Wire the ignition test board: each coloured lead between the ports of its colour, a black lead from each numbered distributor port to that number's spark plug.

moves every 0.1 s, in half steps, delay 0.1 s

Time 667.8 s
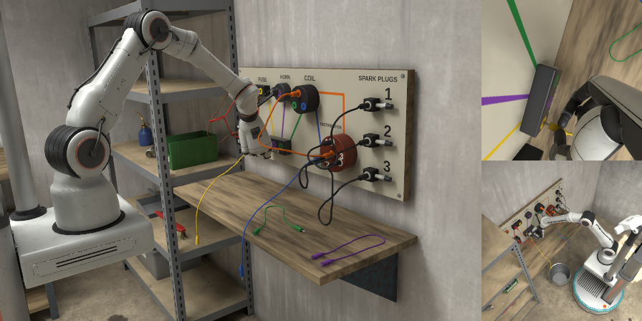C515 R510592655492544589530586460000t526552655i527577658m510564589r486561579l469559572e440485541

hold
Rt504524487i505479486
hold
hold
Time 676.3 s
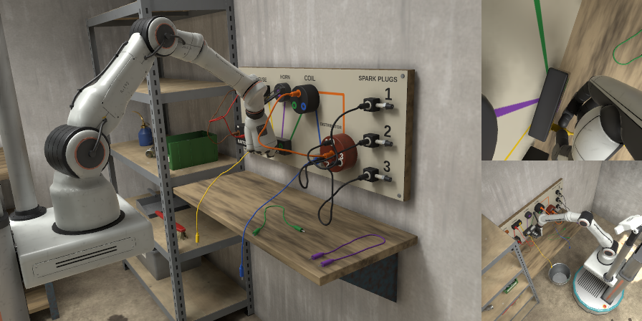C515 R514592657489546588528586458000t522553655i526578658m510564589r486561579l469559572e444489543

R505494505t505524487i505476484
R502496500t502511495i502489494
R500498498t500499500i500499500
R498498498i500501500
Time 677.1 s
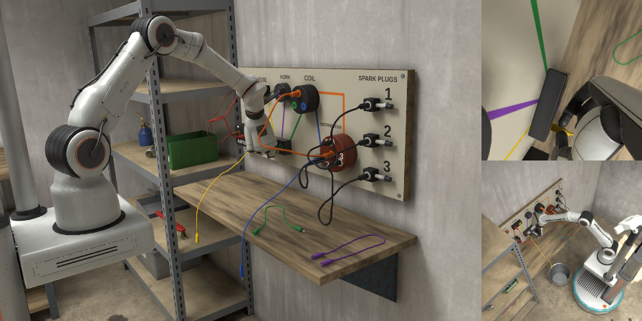C515 R514592657490546588529586459001t522550655i526580658m510564589r486561579l469559572e443488543

R491494479t501487501i498514498m500499508r500498505
R481490459500500502500t502492500i499510499m499499508r500497510l501497508
R467492445503506508500t501498499m499500509r500499506l500499505
R456502440504512515500m499500508r500500505l500500504
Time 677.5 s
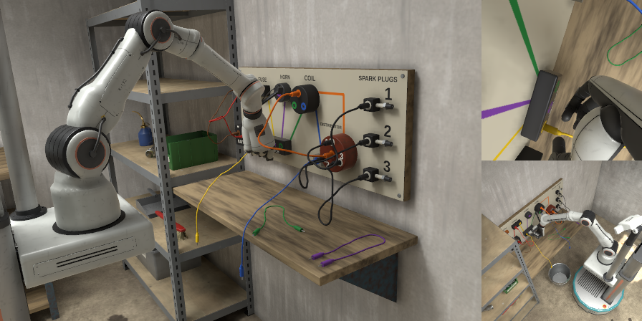C515 R511590652490545589527587459019t523538655i524594657m509562597r486558587l469556579e442485540

R447514446503518523500m500500506r500500503l501500502
R441520458504522529500r500500503l501500502
R440526464506524529500l501500502
R440528464506524529500m500500501r500499502l500500502
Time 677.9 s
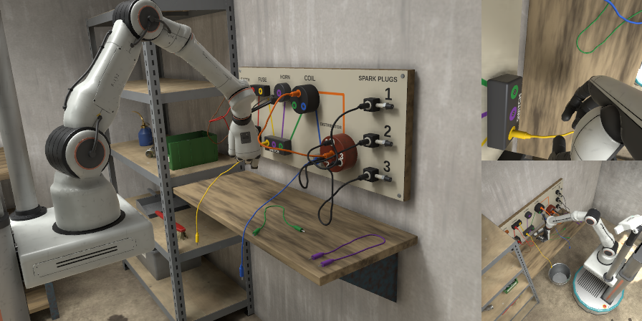C515 R500594642497541591506591459017t524540654i524594657m509562604r486558592l470556582e437479534

R438528463506524531500
R440526466504522531500r500499501l500499501
R438528465504522531500
R438528465506522529500
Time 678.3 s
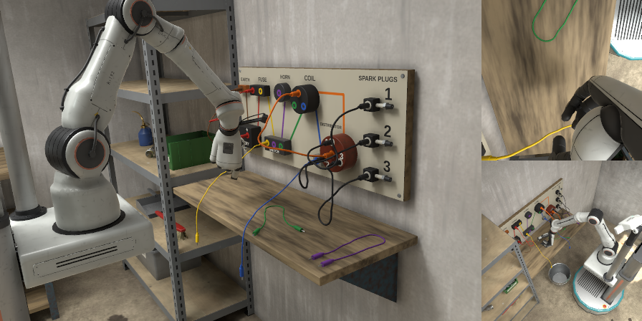C515 R488600634506538592478591464017t524540654i524594657m509562605r486557593l469556584e433476530

R438528465506522529500
R438528465506522529500
R440526468506522529500
R438528465506522531500
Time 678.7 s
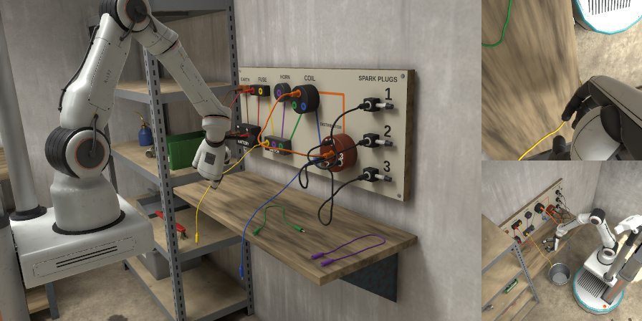C515 R475606627515536592454585474017t524540654i524594657m509562605r486557594l469555584e431474528

R438528465506524531500
R438528465506524529500
R438526465506522529500
R438526465506522529500
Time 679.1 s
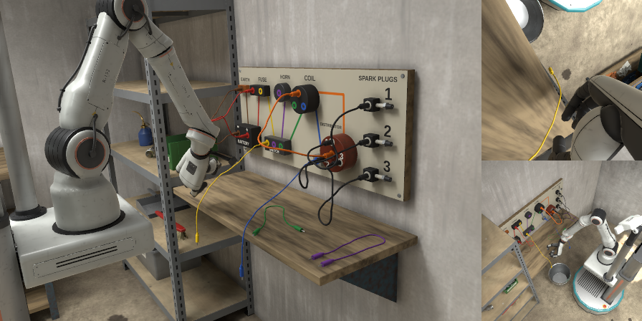C515 R463612620524537590432573488017t524540654i524594657m509562605r486557594l469555584e429473527

R442526466506522529500
R442528468508522529500
R447532471508522529500
R453540474506522529500
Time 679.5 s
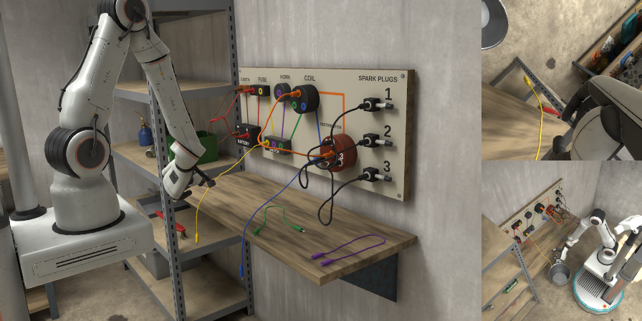C515 R451618613532539586417556505017t524540654i524594657m509562605r486557594l469555584e430473529

R466546481506522529500
R475554489506524529500
R487562494506524529500
R492566497506522529500
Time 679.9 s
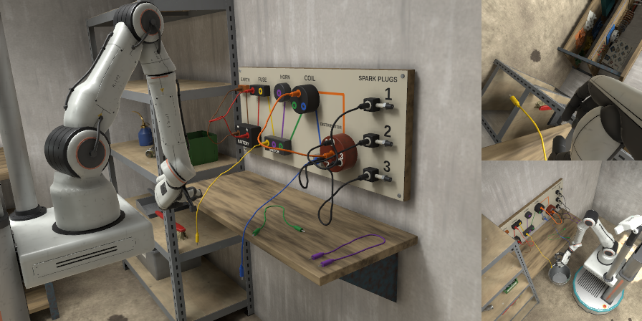C515 R444629610539544581410537523017t524540654i524594657m509562605r486557594l469555584e436480537

R496570497506522529500
R498570500506524527500
R501568504508524527500
R503562508508522527500
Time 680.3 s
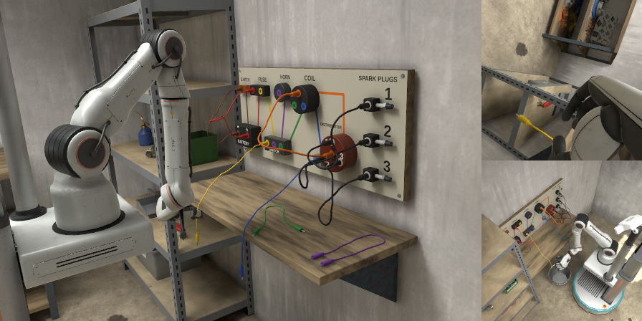C515 R444644610543550575410516541017t524540654i524594657m509562605r486557594l469555584e447497549

R508556513506522527500
R511546520505518523500
R515540526504512515500
R517532526501506506500
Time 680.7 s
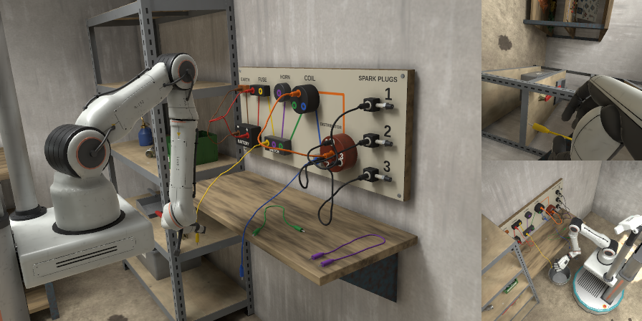C515 R447656614545555570416498555017t524540654i524594657m509562605r486557594l469555584e453513557

R512518518
hold
hold
hold
R496508499499500504500
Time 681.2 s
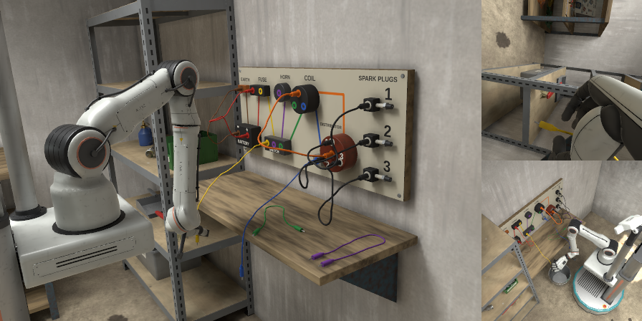C515 R449659617545556570417497556017t524540654i524594657m509562605r486557594l469555584e453517560

R496518501497500506500
R496522503
R497520506500498502500
R501516508500498502500
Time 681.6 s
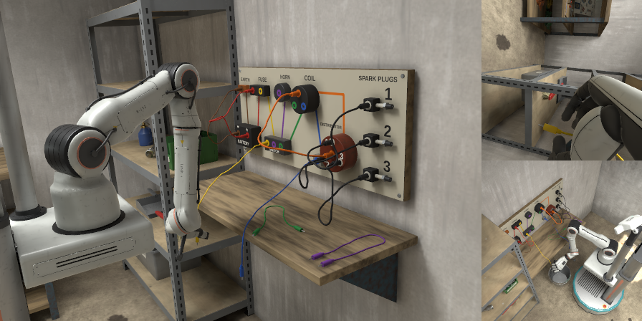C515 R448662618544558569417495556017t524540654i524594657m509562605r486557594l469555584e454520561

R507512511500500502500
R505510509
R503506506
hold
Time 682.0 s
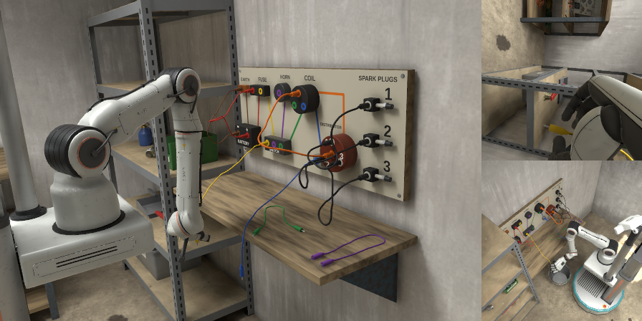C515 R449666620543558569417494556017t524540654i524594657m509562605r486557594l469555584e454523562

hold
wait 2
R500500498t501502501i501497500
Rt501504501i501494500
Rt501504500
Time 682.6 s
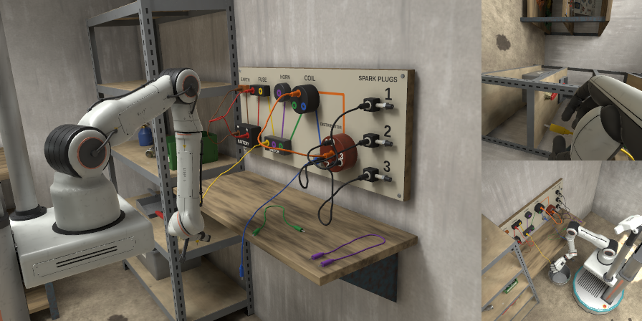C515 R449666621543558569417494556017t524540654i524594657m509562605r486557594l469555584e454523562

Rt500503500i500494500
Rt500502500i500494500
Rt500502500i501494500
Rt500503500i501494500
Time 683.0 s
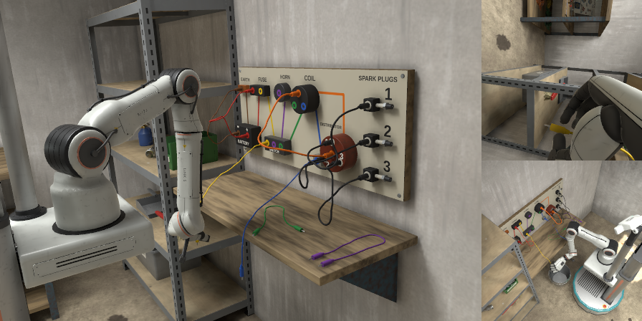C515 R449666621543558569417494556009t525544655i525586657m509562605r486557594l469555584e454523562

Rt500504500i501494500
Rt500504500i500494500
Rt500504500i500494500
Rt500504499i501494499
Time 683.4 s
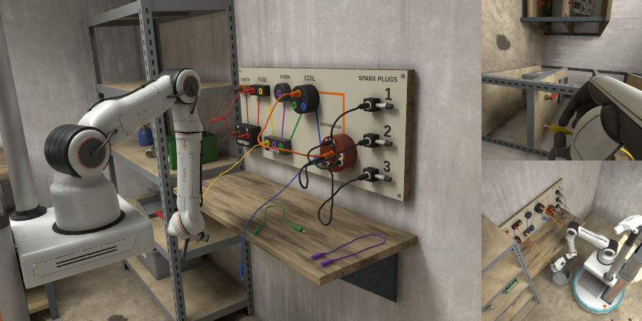C515 R449666621543558569417494556001t525548655i526579658m509562605r486557594l469555584e454523562

Rt500504498i501495497l501500500
Rt501512494i502488492m500500496r500501497l501501497
Rt503520490i504481487r500500496l501501496
Rt503522488i504479486m500500495r500500496
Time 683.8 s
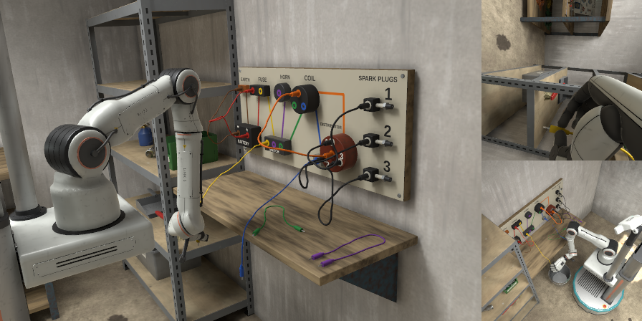C515 R449666621543558569417494556000t524550655i526576657m509562604r486557593l470555584e454523562

Rt503524488i505478486m500500495r500500496l501501496
Rt503520490i504481489r500500496
Rt502516492i503485491m500500496r499500496l501501497
Rt501512494i502488493m500500496r499501496l500501497
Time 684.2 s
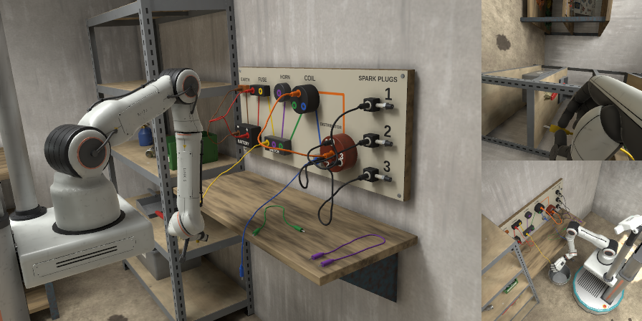C515 R449666621543558569417494556000t524550655i526576657m509562598r486557587l470557578e454523562

Rm500500496r500501496l500501497
Rt502513494m500500496r500501496l500501497
Rm500500496r500501496l500501497
hold
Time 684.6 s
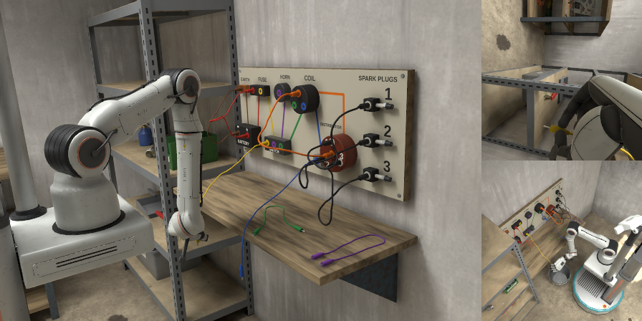C515 R449666621543558569417494556000t524550655i526576657m509562593r486558583l470558575e454523562

R498496498m500501497r499502498l500501498
R493480493
R485460488
R482442487495504505500m500501500r500502499
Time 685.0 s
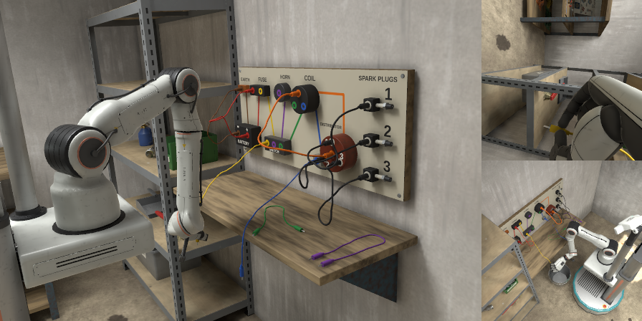C515 R448664620543558569417494556000t524550655i526576657m509563589r486560580l469560572e454521562

R482436487488508513500t502514493i503487492
R487438492485514518500t502517492i503484491
R493446495483520522500t502514493i503487492m500501499
R495444495483524524500t502517491i502484490
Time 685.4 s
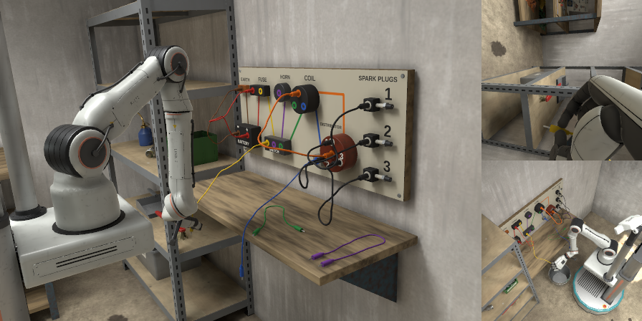C515 R445652618541566562421492561000t525550655i528576657m509564589r486561579l469560572e446505557

R495438493483524524500t502516492
R495432493485526522500t502514493i501487492
R495432493487528520500t502516492i503485491
R495434493489530521500t502513494i503488493
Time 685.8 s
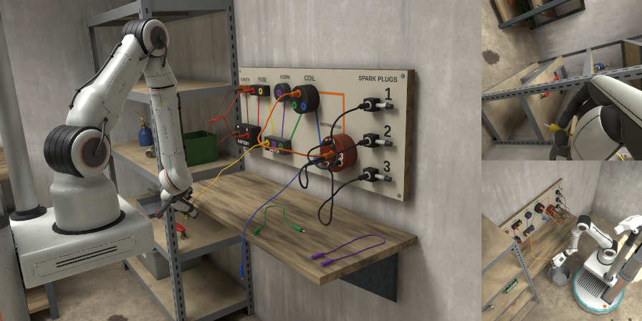C515 R444640616538581545436488576000t525550655i526576657m509565588r486561579l469560572e435487548

R497434494491530521500t502515492i502486491
R501434496493532521500t502518491i500483489
R503436496493532519500t503520489i503481488m500499501
R504440497496532518500t504523488i505479486
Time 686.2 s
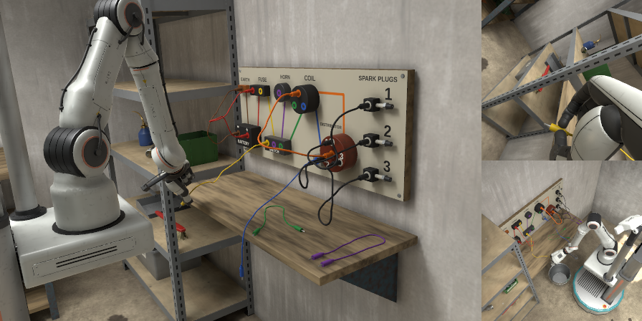C515 R443626614533589531457485589000t525551655i526576657m509565588r486561579l469560572e423474535

R506442499498532518500t504525486i504477484
R510444501498532518500t504526485i505476483
R514444504498532518500
R516446504500532518500
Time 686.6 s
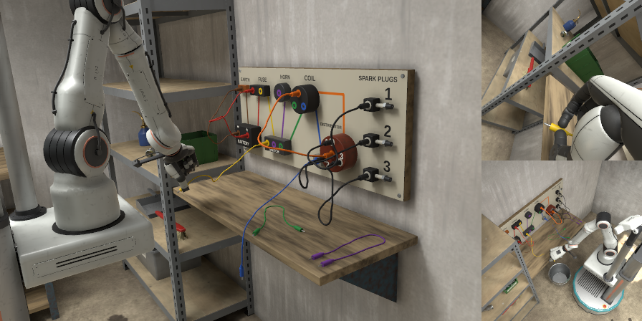C515 R444614614526594521483483597000t525551655i527576657m509564589r486561579l469560572e415467523

R518446504502534516500
R518448504502534516500
R516450504502532516500
R518452502502532516500
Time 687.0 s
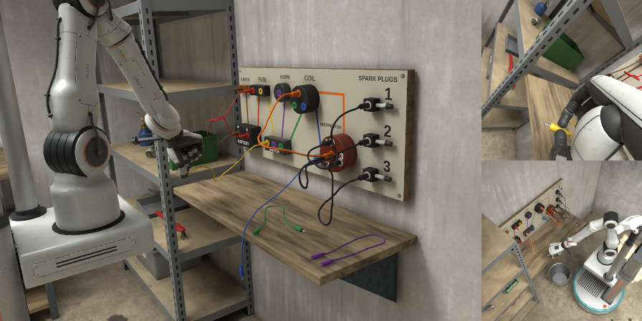C515 R447603615517597516510482598000t525551655i527576657m509564589r486561579l469560572e409464513

R518450502504532517500
R518450502504532517500
R518452502504532517500
R516458500504528515500
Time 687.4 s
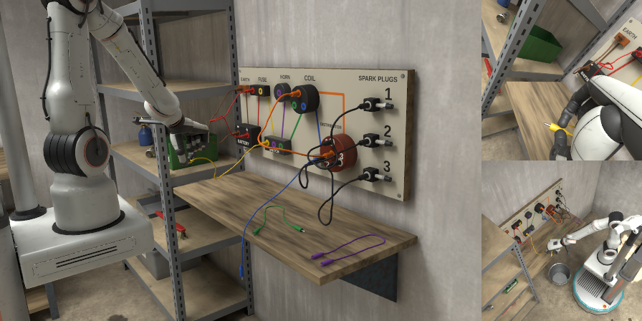C515 R450593616507599515535483592000t525551655i527576657m509564589r486561579l469560572e405463506

R514466500502522512500
R514468500503520510500
R516464500502524512500
R520460501504530515500
